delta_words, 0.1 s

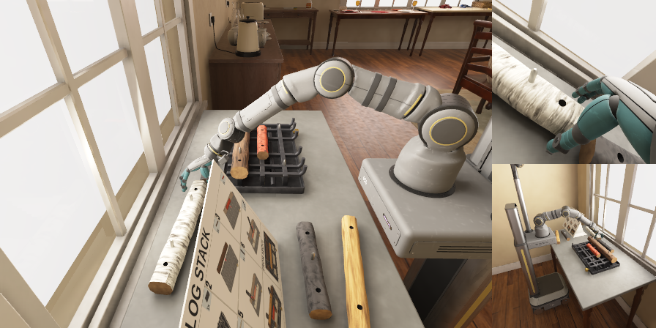R -156 559 693, -3 97 -24, -99 0 11, 74, tips 13 -4 105, 18 82 106, 3 82 105. Base. Camera 1373, 0 56 83, 100 1 0

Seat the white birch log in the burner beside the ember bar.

R left 2 up 50 near 13 tipnear 1 open 1t500500500i500500500m500500500 B500500500
